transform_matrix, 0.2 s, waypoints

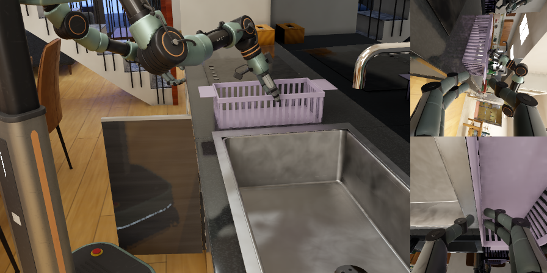R 496 -481 682, 29 -37 -88, 72 69 -5, 16, tips 0 -16 144, 12 17 146, -12 17 146. L 507 -62 693, -5 -98 -21, -1 -21 98, 34, tips 0 26 146, 12 -25 147, -12 -25 147. Camera -606 -1155 1086, 69 61 -39, 65 -76 -4
right matrix: -0.624 0.725 0.291 0.496 0.627 0.687 -0.368 -0.481 -0.466 -0.047 -0.883 0.682; gripper: 0.016; thumb: 0.000 -0.016 0.144; index: 0.012 0.017 0.146; middle: -0.012 0.017 0.146
left matrix: 0.999 -0.013 -0.052 0.507 -0.053 -0.208 -0.977 -0.062 0.002 0.978 -0.208 0.693; gripper: 0.034; thumb: 0.000 0.026 0.146; index: 0.012 -0.025 0.147; middle: -0.012 -0.025 0.147

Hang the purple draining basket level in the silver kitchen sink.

right matrix: -0.620 0.728 0.293 0.497 0.629 0.684 -0.369 -0.482 -0.469 -0.044 -0.882 0.679; gripper: 0.020; thumb: 0.000 -0.019 0.146; index: 0.012 0.018 0.147; middle: -0.012 0.018 0.147
left matrix: 0.999 -0.013 -0.052 0.507 -0.053 -0.207 -0.977 -0.062 0.002 0.978 -0.208 0.693; thumb: 0.000 0.027 0.146
